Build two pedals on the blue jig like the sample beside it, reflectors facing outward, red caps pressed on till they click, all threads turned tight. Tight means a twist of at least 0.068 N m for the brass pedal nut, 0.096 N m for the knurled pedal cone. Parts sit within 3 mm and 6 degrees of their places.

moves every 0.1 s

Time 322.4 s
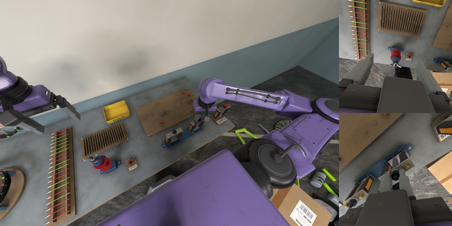C555 R541627329500600500600500492019e618572297 L412581296500600500589500545094e398516214 E473555

R500500501500578500500
R500500500500578500500
R500500500500563500500
R500500500500540500500
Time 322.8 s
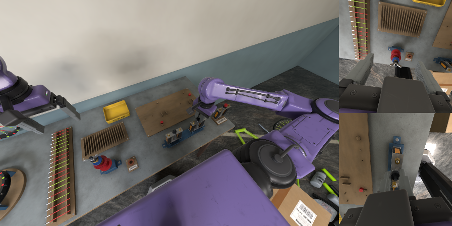C555 R541628329500600500565500424019e618572297 L412581296500600500589500545094e398516214 E473555

hold
hold
hold
hold
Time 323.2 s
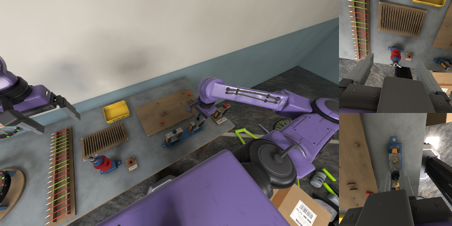C555 R541628329500600500557500418019e618572297 L412581296500600500589500545094e398516214 E473555

R500500500500500500510
R500500500500500500506
hold
R500500500500485500500
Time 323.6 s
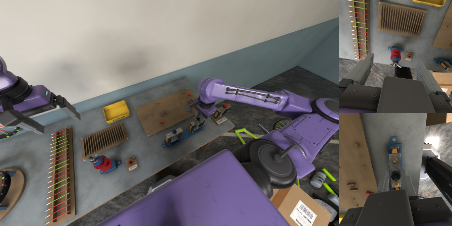C555 R541628329500600500557500418025e618572297 L412581296500600500589500545094e398516214 E473555

R500500500500462500500
R500500500500441500500
R500500500500430500500
R500499500500425500500
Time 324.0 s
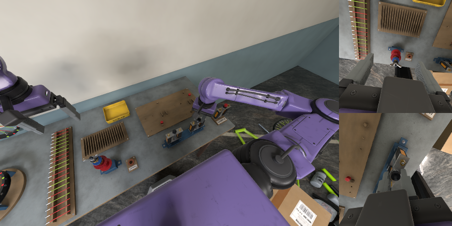C555 R541628329500600500594500466025e618573297 L412581296500600500589500545094e398516214 E473555

R500499500500423500500
R500500500500422500500
R500500500500422500500
R500500500500422500500
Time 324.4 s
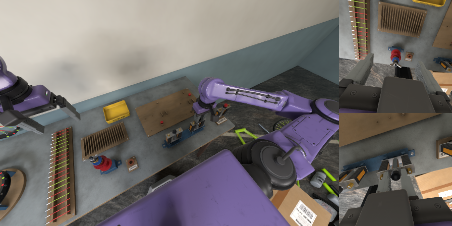C555 R541628329500600500588500548025e618573297 L412581296500600500589500545094e398516214 E473555

R500500500500422500500
R500500500500422500500
R500500500500422500500
R500500500500422500500
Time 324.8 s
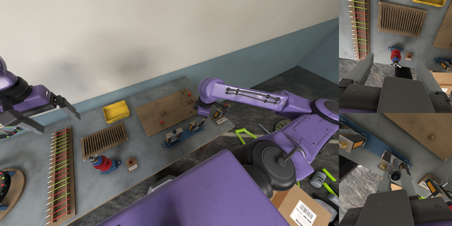C555 R541627330500600500521500598025e618573297 L412581296500600500589500545094e398516214 E473555

R500500500500422500500
R500500500500422500500
R500499500500422500500
R500500500500422500500
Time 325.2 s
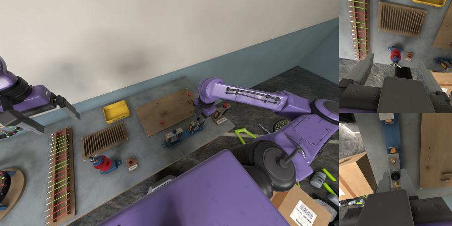C555 R541627330500600500448500586025e618573297 L412581296500600500589500545094e398516214 E473555

R500500500500422500500
R500500500500422500500
R500500500500422500500
R500500500500422500500
